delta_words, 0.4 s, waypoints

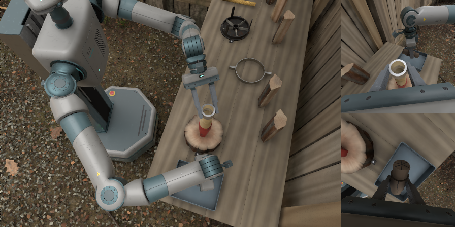R 56 1080 162, -12 99 2, 14 3 -99, 49. L 96 880 381, 22 66 -72, -96 0 -29, 53. Base. Camera 1186, -5 92 40, 100 6 0

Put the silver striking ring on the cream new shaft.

R left 17 down 8 near 19 tipnear 3 cw 2 tipleft 13 close 10 L right 0 close 10 B500500500
